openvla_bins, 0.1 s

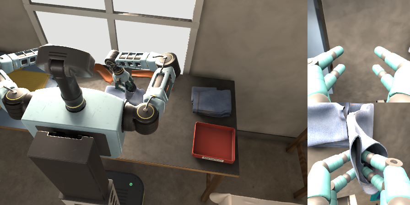R -149 -78 1416, 21 59 78, 97 -2 -24, 1, tips 19 -12 128, 19 6 127, -19 12 131, -19 -8 127. L -505 -127 1488, 6 58 81, 99 6 -12, 51, tips 18 34 131, 19 -33 131, -19 -34 131, -19 34 131. Base. Camera 2048, 2 -57 -82

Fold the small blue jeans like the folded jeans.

121 130 133 128 129 126 0 128 128 128 128 128 128 128 128 128 128 128 128 128 128 128 128 128 128 118 128 128 128 128 128 128 128 128 128 128 128 128 128 128 128
